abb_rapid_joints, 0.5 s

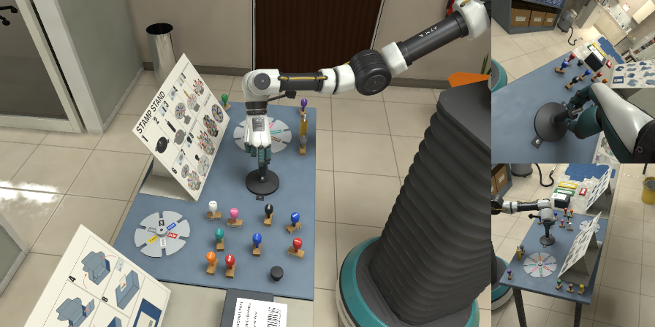R joints 48 13 47 45 -91 -83, 578 -258 109, 0 0 -100, 24 97 0, 18, tips 15 31 123, 24 64 125, 6 63 125, -10 43 55, -22 42 51. Torso joints 445. Base. Camera 855 491 888, -20 -68 -71, -95 30 -1
MoveAbsJ [48.0,13.2,47.0,45.4,-91.4,-83.0], vmax, fine, tool0;
g_MoveTo 17.6;
Set_thumb [15.2,30.5,123.5];
Set_index [23.6,63.5,125.2];
Set_middle [5.9,62.7,124.6];
Set_ring [-9.8,43.3,55.4];
Set_little [-22.1,42.2,50.7];
Set_torso [444.9];
Set_base [0.0,0.0,0.0];

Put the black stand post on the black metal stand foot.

MoveAbsJ [49.1,13.9,42.6,47.9,-89.7,-85.6], vmax, fine, tool0;
g_MoveTo 2.2;
Set_thumb [17.9,51.9,115.6];
Set_index [21.4,50.1,120.3];
Set_middle [5.7,53.7,120.7];
Set_ring [-9.9,43.5,55.0];
Set_little [-21.8,42.3,50.8];
Set_base [0.0,-0.1,0.0];
